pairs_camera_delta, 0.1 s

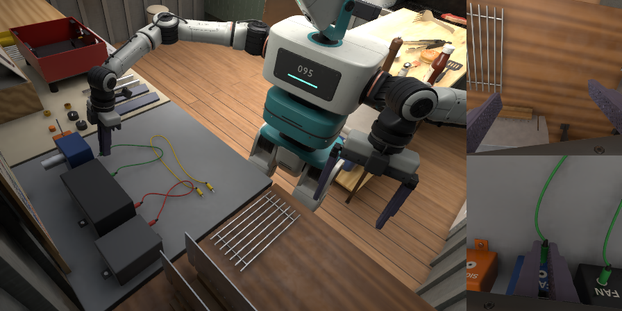R -433 -17 977, -23 78 59, 69 56 -47, 11. L 252 114 634, -19 81 56, 87 40 -29, 128. Base. Camera 775, 9 -70 -71

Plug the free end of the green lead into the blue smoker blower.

R: position x=-4 y=+4 z=+0 rotation rx=-0.2 ry=-0.1 rz=+0.3 grip=-11 | L: position x=+0 y=+0 z=+0
